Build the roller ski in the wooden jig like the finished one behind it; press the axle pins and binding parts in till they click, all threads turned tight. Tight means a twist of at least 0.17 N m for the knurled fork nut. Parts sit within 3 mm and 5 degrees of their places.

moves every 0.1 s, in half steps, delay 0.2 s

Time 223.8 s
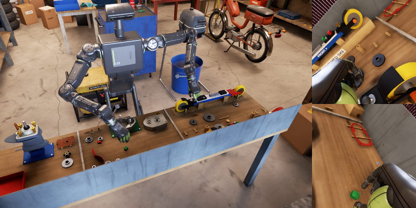C540 R457757473500600499589500454017t515524624i515569625m506544574r490540566l479539559e370706522 L572748561505600502468500595017t517476607i518431608m506456572r490458562l478461556e572670652

L458500404499522502500e506588424
L455498405497522500500r500501501l500500501
L456498406497522500500r500501501
L456500406499522502500
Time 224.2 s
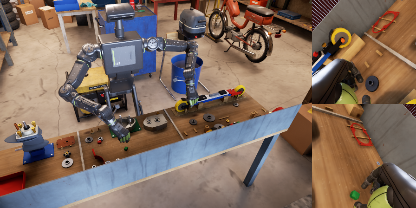C540 R458758473500600499589500454017t515524624i515569625m506543574r490540566l479539559e370706522 L564748540503600501485499599016t517474607i517431608m506457574r490458564l479461559e574689636

L458500404500522500500r500501501
L456500403500520500500
L458500404499520502500
L458504407499522502500
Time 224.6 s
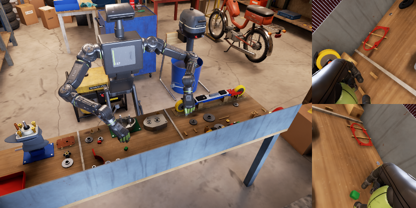C540 R457757473500600499589500454017t515524624i515569625m506544574r490540566l479539559e370706522 L554748519502600501501499600015t517474607i517431608m506457574r490459565l479462559e569701615

L460510411499522502500
L467522429499520502500
L481538460497516500500
L492536484497510500500
